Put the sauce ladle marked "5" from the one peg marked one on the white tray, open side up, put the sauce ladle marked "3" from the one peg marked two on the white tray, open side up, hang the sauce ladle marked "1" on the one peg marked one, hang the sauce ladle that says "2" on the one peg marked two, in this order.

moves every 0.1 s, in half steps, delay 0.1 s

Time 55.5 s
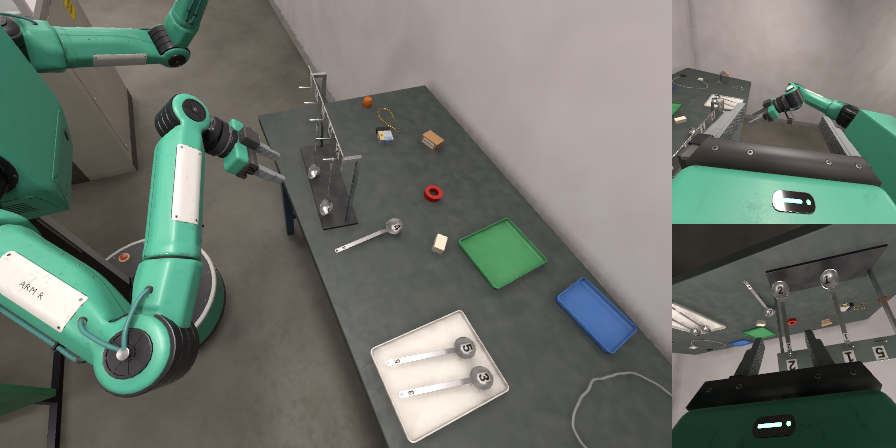C556 R479627373568570519473500596060e446610272 L443564439519507402403489480110e376633503

hold
hold
hold
hold
hold
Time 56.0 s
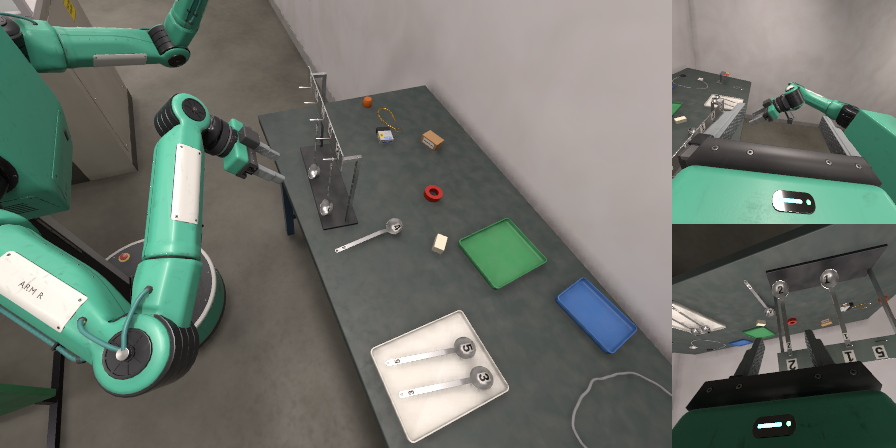C556 R479627373568570519473500596060e446610272 L443564439519507402403489480110e376633503

hold
hold
hold
hold
hold
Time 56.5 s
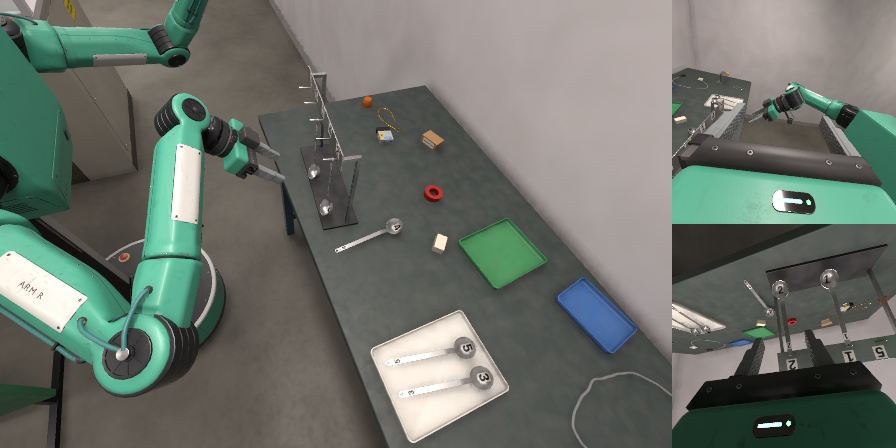C556 R479627373568570519474500596060e446610272 L443564439519507402403489480110e376633503

done
